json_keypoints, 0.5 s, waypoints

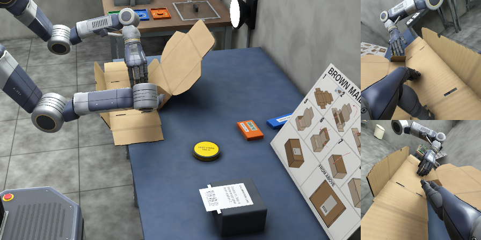R 547 -156 842, 3 21 -98, 12 97 21, 28, tips 55 104 75, 27 143 97, 5 152 105, -17 142 101, -40 123 85. L 513 124 836, 1 -3 -100, -9 100 -3, 96, tips 15 11 123, 21 -106 124, 4 -105 126, -13 -107 122, -29 -104 102. Base. Camera 506 -1357 1638, 11 83 -55, 99 -13 0
{"right": {"points": [543.4, -180.4, 959.3, 544.2, -179.0, 836.9, 550.0, -132.0, 847.0], "thumb": [55.3, 103.8, 74.6], "index": [27.1, 142.9, 97.0], "middle": [5.1, 151.5, 104.7], "ring": [-17.2, 141.9, 101.4], "little": [-39.6, 122.7, 85.0]}, "left": {"points": [511.9, 127.8, 955.6, 508.1, 181.5, 833.6, 518.4, 66.0, 837.7], "thumb": [14.8, 10.5, 122.7], "index": [21.3, -106.0, 124.1], "middle": [4.0, -105.1, 126.1], "ring": [-12.5, -106.9, 121.8], "little": [-28.5, -104.1, 102.4]}, "base": [0.0, 0.0, 0.000]}

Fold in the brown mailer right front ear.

{"right": {"points": [471.4, -270.5, 934.1, 485.6, -275.0, 812.6, 503.4, -231.8, 822.5], "thumb": [55.3, 103.9, 74.5], "index": [27.4, 143.5, 96.8], "middle": [4.7, 152.8, 102.3], "ring": [-17.4, 144.9, 97.5], "little": [-39.6, 122.8, 84.9]}, "left": {"points": [512.7, 127.5, 945.5, 507.5, 182.1, 824.0, 517.9, 66.6, 827.1], "thumb": [14.8, 7.6, 122.9], "index": [20.9, -105.8, 123.7], "middle": [3.0, -105.3, 126.0], "little": [-28.5, -104.1, 102.6]}, "base": [0.0, -0.1, 0.000]}
